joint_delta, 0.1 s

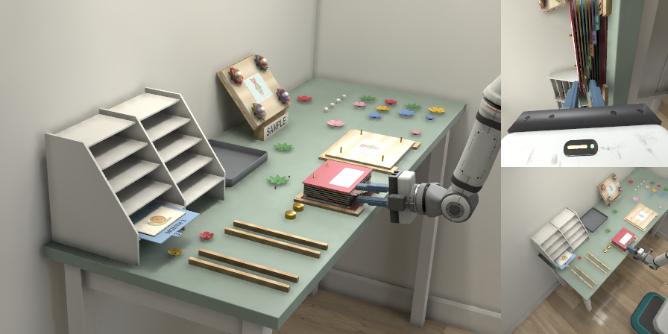R joints 17 27 140 -14 -69 -86, 604 -111 42, 99 -6 -14, -14 1 -99, 19. Torso joints 352. Base. Camera 153 1552 823, 37 -84 -39, -91 -41 3

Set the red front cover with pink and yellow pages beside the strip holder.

R497499490502511503500 B500500500
